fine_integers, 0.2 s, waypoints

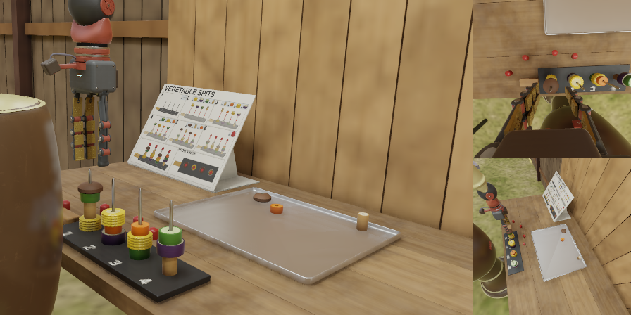R 336 91 171, 1 0 -100, -1 -100 0, 59. Base. Camera -137 -728 372, 72 66 -21, 69 -73 5
33631,9141,17104,-31372,197,-91,5865,0,0,0

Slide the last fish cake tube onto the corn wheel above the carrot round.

36773,6671,18912,-31384,202,-11,5863,14,-5,0
